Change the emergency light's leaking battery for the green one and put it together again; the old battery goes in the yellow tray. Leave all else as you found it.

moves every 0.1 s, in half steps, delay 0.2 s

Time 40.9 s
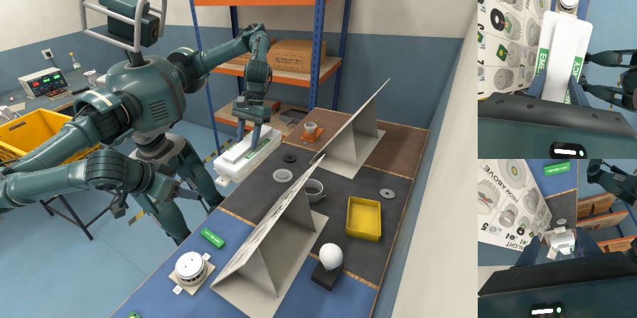C538 R456614368540577551421500562070e362588351 L495617417479594473421500561043e510562507

B500494506
B500497503
hold
hold
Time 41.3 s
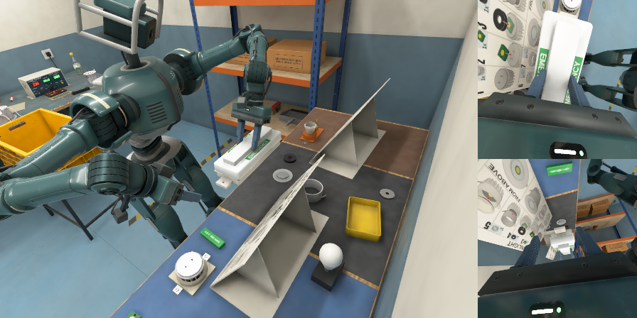C538 R457614366538577552420500560070e363588346 L495617416480594473420500559043e507562506

hold
hold
R503520506 L498520500
R508544513 L498546500
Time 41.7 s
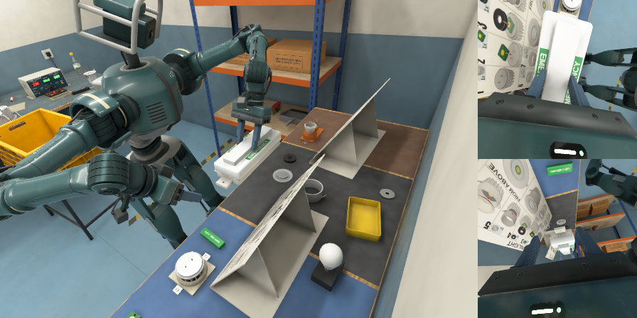C538 R457614366538577552420500559070e363588346 L495617416480594473419500559043e507562506

R513568518 L498572502
R517582522 L498586502
R520598525 L498602502e510546488
R520606529 L498608500e508548485
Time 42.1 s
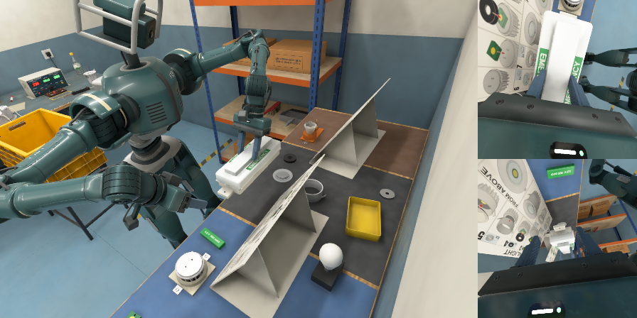C538 R460625369538577552420500559070e364589346 L495630416480594472419500559043e509566506

R520612529 L496604501e506550483
R520608527 L496592503e504546483
R518594524 L498580502e502542486
R515578522 L500572502e500540488
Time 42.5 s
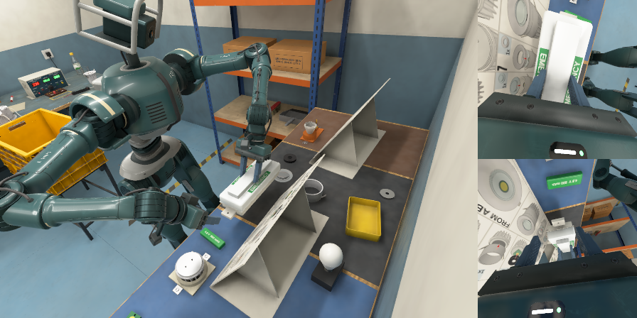C538 R464649375538577552419500559070e368593344 L494653415480594472420500559043e511578503

R510560517 L500556502e498530488
R508542511e508516499 L500540502e499520490
R503522506e510504499 L500526500e501514492
L498522502e499512496
